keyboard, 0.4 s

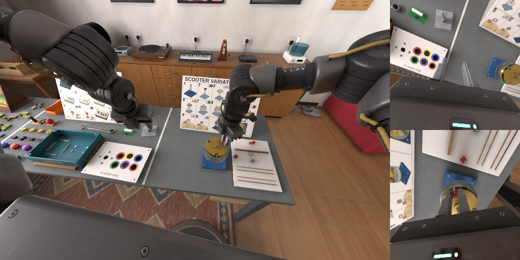R 136 468 350, 0 100 0, 37 0 -93, 15. L -194 359 342, -1 94 34, 100 0 1, 36. Base. Camera 592, 0 75 67, 100 0 0

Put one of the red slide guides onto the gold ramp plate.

R> r1 z15
